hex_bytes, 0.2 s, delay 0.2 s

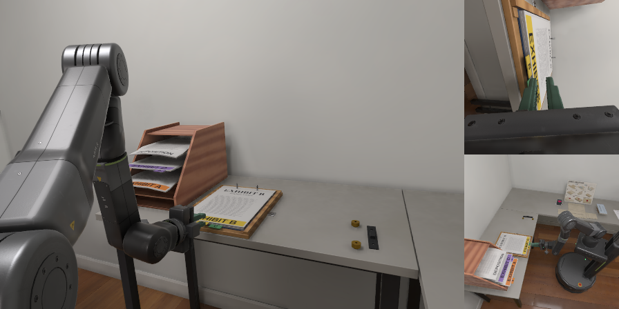R -112 377 806, 41 20 89, 8 -98 18, 14. Base. Camera 1209, -1 23 97, 100 6 0

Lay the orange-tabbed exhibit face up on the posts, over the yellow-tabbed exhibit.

A0690E769724803800B8B800800800
